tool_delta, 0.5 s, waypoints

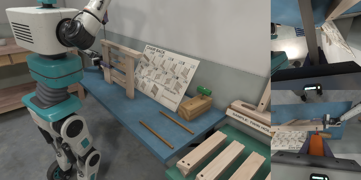R -188 133 1132, 22 97 12, -46 -1 89, 42. L -162 423 1089, 61 -1 -79, 79 0 61, 20. Base. Camera 563, 0 49 87, 100 -1 0

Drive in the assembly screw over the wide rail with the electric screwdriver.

R501500509501501502490 L500501501500500500480
